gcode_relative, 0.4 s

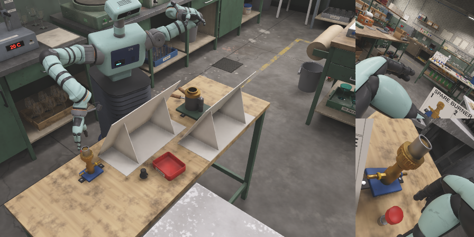R 638 -474 99, 0 1 -100, 72 -69 -1, 50, tips 13 -5 105, 13 79 107, 5 37 62. L 421 296 391, 88 -43 -20, -45 -89 -6, 81, tips 13 10 103, 18 -89 104, 3 -89 105. Base. Camera 1689 -683 1000, -65 44 -62, 57 82 0

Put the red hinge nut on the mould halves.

T1 G91 G1 X8.7 Y-5.1 Z-24.6 A0.0 B0.0 C0.0 S36.3
T1 M100 (thumb) 0.0 10.9 0.0
T1 M100 (index) 0.1 -8.5 -0.1
